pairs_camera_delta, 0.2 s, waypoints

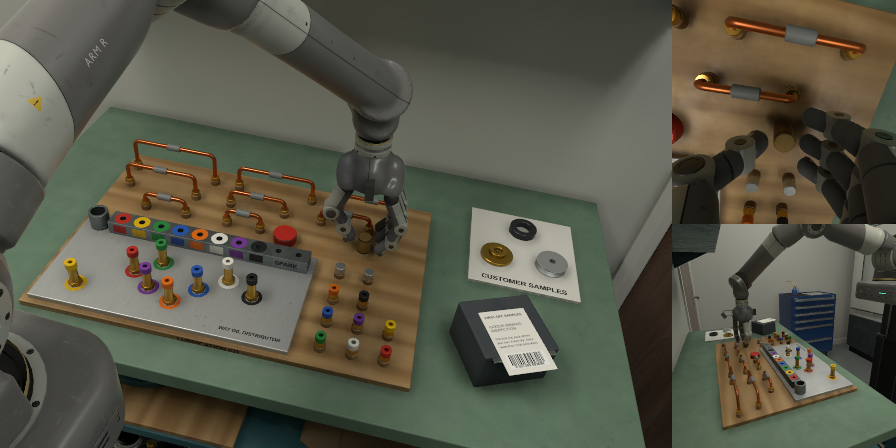R 52 15 1067, -4 76 65, 100 8 -4, 33, tips 0 -29 176, 30 27 178, 0 27 178, -30 27 178. Base. Camera 758, 9 -75 -65

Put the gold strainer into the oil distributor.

position x=+0 y=+3 z=+2 rotation rx=+0.1 ry=+0.0 rz=-0.1 grip=+1 thumb thumb_x=+0 thumb_y=+0 thumb_z=+0 index index_x=+0 index_y=+0 index_z=+0 middle middle_x=+0 middle_y=+0 middle_z=+0 ring ring_x=+0 ring_y=+0 ring_z=+0 | base forward=+0 left=+0 turn_left=+0.0
